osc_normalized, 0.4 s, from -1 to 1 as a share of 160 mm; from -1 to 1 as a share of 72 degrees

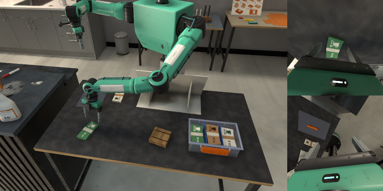R 423 -419 323, 0 -1 -100, -39 -92 1, 110. L 687 -30 60, 22 6 -97, -24 97 0, 86. Base. Camera 1097 735 893, -58 -51 -64, -64 77 -2

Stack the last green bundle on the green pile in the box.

[0.000, 0.000, 0.000, 0.000, 0.000, 0.000, -1.00, 0.020, 0.001, -0.257, 0.002, 0.001, -0.010, -0.56, 0.000, 0.000, 0.000]
